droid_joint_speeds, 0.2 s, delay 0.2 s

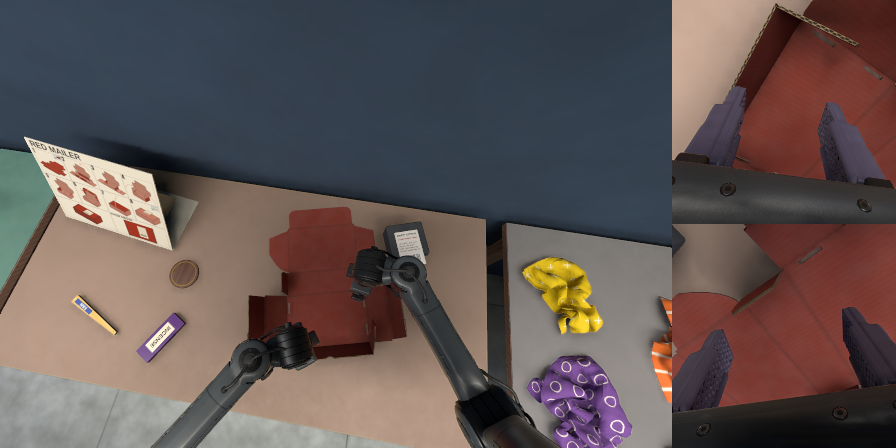R joints 3 5 -25 88 -52 -83 5, 376 -72 142, 5 1 -100, -94 33 -5, 90. L joints -17 19 -37 109 -33 -83 10, 208 87 137, 1 0 -100, 90 44 1, 60. Torso joints 669. Base. Head 0 69. Camera 216 0 997, 36 0 -93, 0 -100 0

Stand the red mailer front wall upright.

[0.21, 0.08, -0.21, -0.27, 0.00, 0.25, -0.34, 0.05, 0.21, 0.04, -0.39, -0.14, 0.02, 0.10, -0.09, 0.36, 0.000, 0.000, 0.000, 0.00, 0.00, 0.00]
